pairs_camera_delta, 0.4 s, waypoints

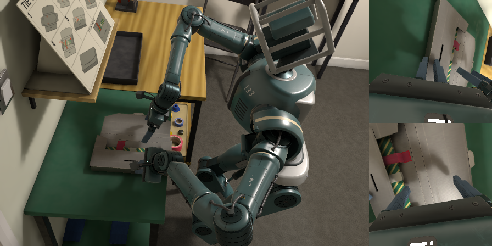R -146 22 1298, -45 62 64, 3 -71 70, 109. L -156 156 1171, -56 21 80, 7 -95 29, 16. Base. Camera 989, 10 -70 -71

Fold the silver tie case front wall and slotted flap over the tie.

R: position x=+83 y=+29 z=-32 rotation rx=-1.1 ry=+10.8 rz=-8.3 | L: position x=-1 y=+9 z=+5 rotation rx=-1.2 ry=+0.3 rz=-1.0 grip=-1 | base forward=+0 left=+0 turn_left=+0.0
